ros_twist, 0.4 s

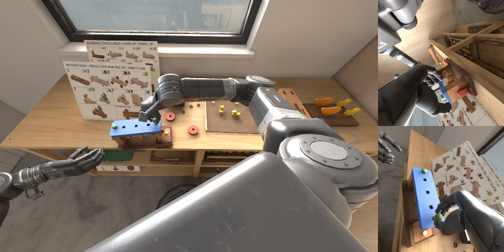R 418 -51 164, -1 0 -100, 87 49 0, 12, tips 15 32 124, 24 59 125, 7 60 125, -10 43 56, -22 42 51. L 415 222 113, 70 -65 -31, 70 71 10, 59, tips 15 -10 124, 22 -84 125, 4 -84 125, -12 -85 122, -27 -86 109. Base. Head -27 55. Camera 64 -31 603, 49 -26 -83, -46 -89 1

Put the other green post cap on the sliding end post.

right_twist: {linear: {x: 0.002, y: 0.000, z: -0.032}, angular: {x: 0.05, y: -0.07, z: 0.00}}
right_gripper: {position: 0.000}
right_thumb: {thumb_x: 0.000, thumb_y: 0.000, thumb_z: 0.000}
right_index: {index_x: 0.000, index_y: 0.000, index_z: 0.000}
right_middle: {middle_x: 0.000, middle_y: 0.000, middle_z: 0.000}
right_ring: {ring_x: 0.000, ring_y: 0.000, ring_z: 0.000}
right_little: {little_x: 0.000, little_y: 0.000, little_z: 0.000}
left_twist: {linear: {x: 0.000, y: 0.000, z: 0.000}, angular: {x: 0.00, y: 0.00, z: 0.00}}
left_gripper: {position: 0.059}
left_thumb: {thumb_x: 0.000, thumb_y: 0.000, thumb_z: 0.000}
left_index: {index_x: 0.000, index_y: 0.000, index_z: 0.000}
left_middle: {middle_x: 0.000, middle_y: 0.000, middle_z: 0.000}
left_ring: {ring_x: 0.000, ring_y: 0.000, ring_z: 0.000}
left_little: {little_x: 0.000, little_y: 0.000, little_z: 0.000}
cmd_vel: {linear: {x: 0.000, y: 0.000}, angular: {z: 0.000}}
head: {pan: 0.00, tilt: 0.00}
